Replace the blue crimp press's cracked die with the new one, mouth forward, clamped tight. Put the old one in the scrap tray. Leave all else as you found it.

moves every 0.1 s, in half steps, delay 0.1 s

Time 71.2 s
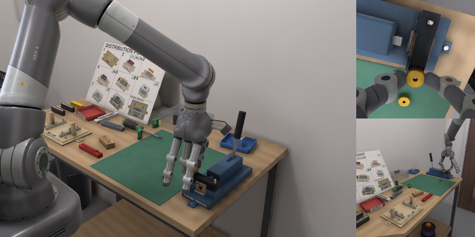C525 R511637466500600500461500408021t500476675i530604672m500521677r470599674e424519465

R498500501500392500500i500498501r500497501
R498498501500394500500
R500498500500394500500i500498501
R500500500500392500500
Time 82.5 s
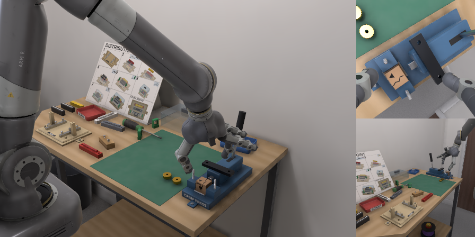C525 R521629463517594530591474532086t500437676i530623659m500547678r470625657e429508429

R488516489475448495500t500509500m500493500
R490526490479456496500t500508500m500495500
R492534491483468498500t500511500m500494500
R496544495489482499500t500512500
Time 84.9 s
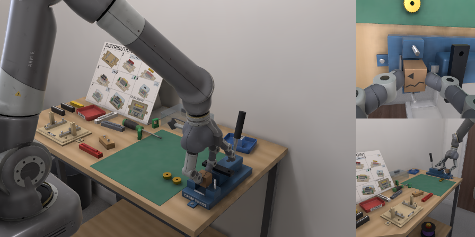C525 R518636459511598513563482575024t500474676i530607671m500522677r470599674e433509434

R476450540500506500500r500496502
R463474569500512500500
R451488589498516501500
R443490598498518501500
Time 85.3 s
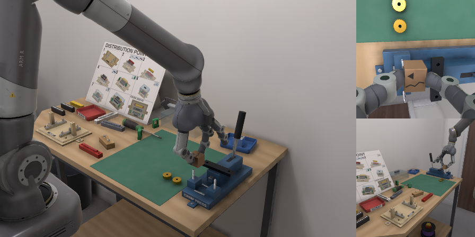C525 R511627471512598513568482571024t500474676i530603673m500522677r470595676e425507429

R439492599501520502500
R435494597504524502500
R432494594504528502500
R429494594504532502500
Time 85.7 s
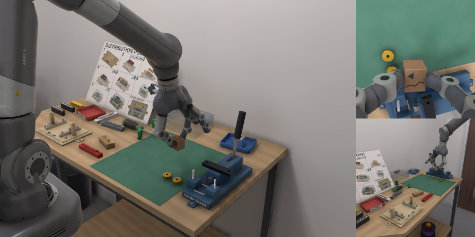C525 R499626490513599511578483560024t500474676i530603674m500522677r470594677e422507431

R427498591504536502500
R426500589505538503500
R426498589507538502500e482506538
R426496589507538502500e480508542
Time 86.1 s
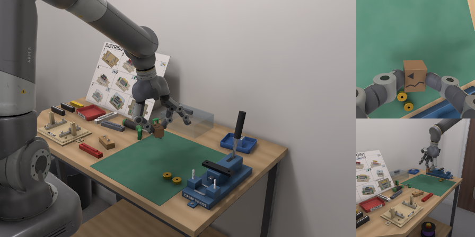C525 R480625513515598510593483533024t500474676i530603674m500522677r470594677e419508436

R423498592507538502500
R424498590506538501500
R426498589506538501500
R426498589506538501500
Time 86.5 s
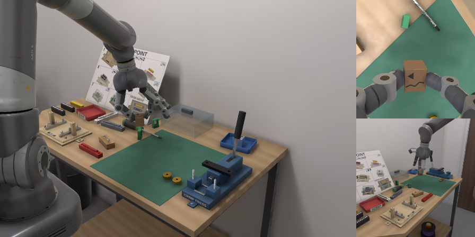C525 R463625532517598509598482504024t500474676i530603674m500522677r470594677e414510446

R426498589506538501500
R426498589506538501500
R426498589507538499500
R426498589506538498500
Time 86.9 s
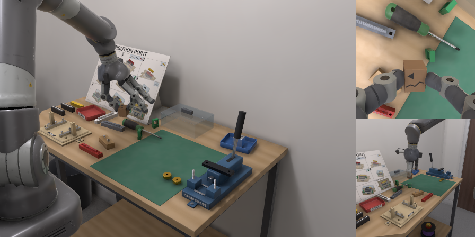C525 R446625552520598507595483474024t500474676i530603674m500522677r470594677e408515460

R427500588506536498500
R426502589506534498500
R426506589504534499500
R427512588504532499500
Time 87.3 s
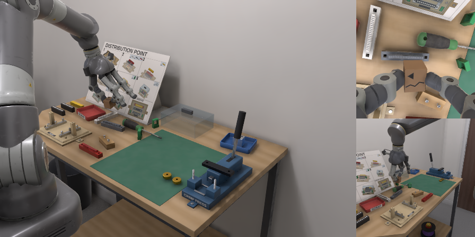C525 R429625572523597504583483448024t500474676i530603674m500522677r470594677e398525475

R426520586504528499500
R428522585503524500500
R434524574503518500500
R445524563503514500500
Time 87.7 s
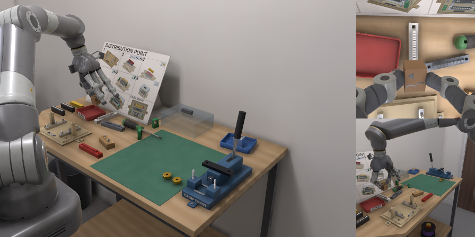C525 R412630591524597500570482431024t500474676i530603674m500522677r470594677e391544492

R455520555503512500500
R464516545501510502500
R474514534501508502500
R477508529503506500500
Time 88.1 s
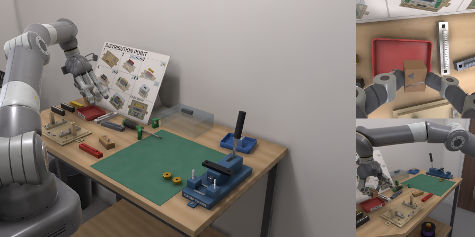C525 R403635602524597498563483424024t500474676i530603674m500522677r470594677e389564503

R482506520
R494504508500502500500
hold
hold
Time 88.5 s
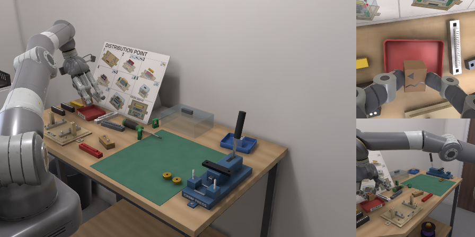C525 R400637605524597498561483422024t500474676i530603674m500522677r470594677e392576508

R500500500
R505518493
R510536487
R507542486
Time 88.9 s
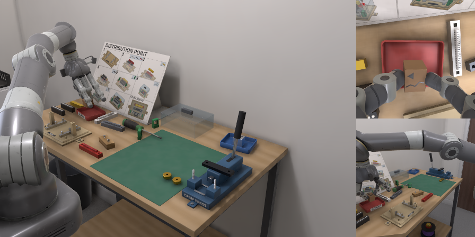C525 R400640604524597497561483423024t500474676i530603674m500522677r470594677e391574508

R502538493
R500526497
R499516498t500512496i500504498m500482494
Rt500504499i500502499m500494498
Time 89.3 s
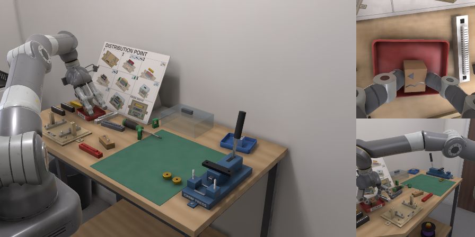C525 R401648603524597498561483423024t500474676i530603674m500522677r470594677e389571506

Rt500499500i500499500m500501500
Rt500498500i500498501m500502500
Rt500497500m500503500
Rt500496500m500503500
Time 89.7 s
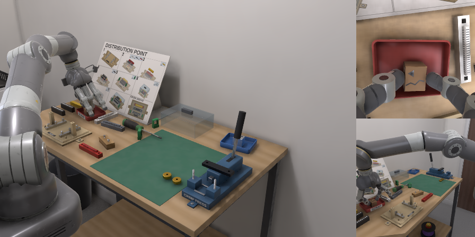C525 R401648603524597498561483423029t500472676i530602674m500525678r470594677e389571506

Rt500494500i500511493m500506500r500515492
Ri500514491r500517491
Ri500516489r500517490
R502496499i500511491m500502500r500516489
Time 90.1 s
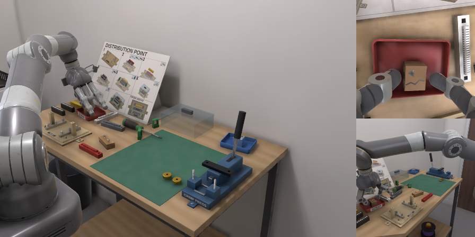C525 R401648603524597498561483423038t500468676i530611668m500529678r470605671e389571506

R502468499i500509492r500514489
R505440496i500507494
R519434482500502500500r500506495
R539442466500506500500
